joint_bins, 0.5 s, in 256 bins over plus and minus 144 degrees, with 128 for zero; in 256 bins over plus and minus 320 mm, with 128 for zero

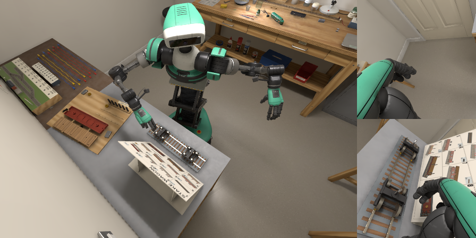R joints 75 49 -57 109 84 -70 -8, 502 -87 959, 1 2 -100, 48 88 3, 68, tips 15 6 125, 24 89 125, 7 89 125, -10 40 66, -21 39 59. L joints 136 138 -85 131 78 -95 12, 240 539 1029, 0 0 -100, -90 -43 1, 96, tips 15 12 123, 21 -106 124, 4 -106 125, -13 -107 122, -28 -104 102. Torso joints 213. Base. Camera 927 305 1826, -50 -23 -84, -34 94 -5

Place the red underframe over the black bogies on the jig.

123 144 134 128 130 131 131 236 128 126 128 128 130 128 128 130 128 128 128 128 128 128 128 128 128 128 128 128 128 128 255 128 128 128 128 128 128 128 128 128 128 128 128 128 128 128 128 128 128 128
